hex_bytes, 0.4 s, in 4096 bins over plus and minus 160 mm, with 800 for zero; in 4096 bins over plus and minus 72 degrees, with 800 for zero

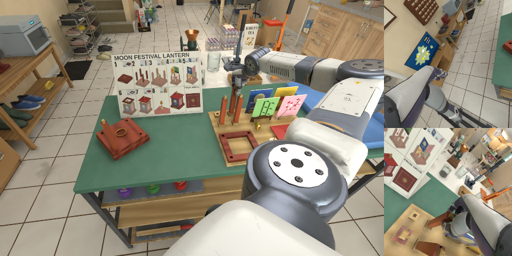R 200 476 733, 0 100 0, -16 0 99, 6, tips 15 32 124, 17 61 125, 7 43 70, -10 40 62, -21 39 56. L -472 347 193, 0 100 0, 81 0 -58, 96, tips 15 12 123, 21 -106 124, 4 -106 125, -13 -107 122, -28 -104 102. Base. Head -54 44. Camera 620, 0 69 72, 100 0 0

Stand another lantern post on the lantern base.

7FF80164E800800800FFF8008008008017EF8008018027D58017FF7EA7FA8047E4800800800800800800000800800800800800800800800800800800800800800800800800800800800
